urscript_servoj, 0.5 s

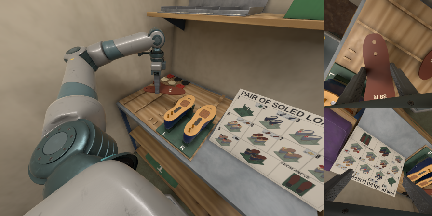R joints 119 59 -61 136 -67 95 -122, 414 -218 387, 48 26 -84, -47 88 0, 128. L joints 102 73 -88 111 99 -102 -11, 502 455 176, 0 0 -100, 77 64 0, 60. Torso joints 662. Base. Camera 114 57 542, 53 49 -69, 68 -73 0
servoj([2.0746, 1.0239, -1.0675, 2.3802, -1.1704, 1.6517, -2.1371]) # right
rq_move(0) # right
servoj([1.7866, 1.2664, -1.5282, 1.9429, 1.7197, -1.7786, -0.1849]) # left
rq_move(136) # left
set_torso([0.662])
set_base([0.000, 0.000, 0.0000])

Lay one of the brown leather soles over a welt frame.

servoj([2.0772, 1.0232, -1.0662, 2.3771, -1.1674, 1.6533, -2.1381]) # right
servoj([1.8475, 1.0554, -1.5552, 2.0139, 1.7995, -1.7420, 0.4788]) # left
rq_move(145) # left
set_torso([0.661])
